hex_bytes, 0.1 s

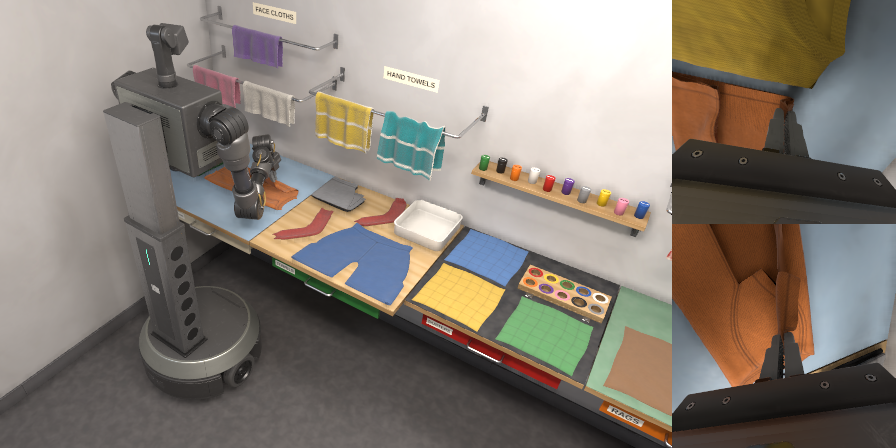R -243 1255 2018, 16 96 24, 55 -29 78, 4. L -473 1293 2241, 0 100 0, 57 0 82, 4. Base. Camera 2112, 2 60 80, 100 -3 0

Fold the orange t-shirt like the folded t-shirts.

7F977D84C8AC7F97F9F297FE7F5815800800800FFF800800800
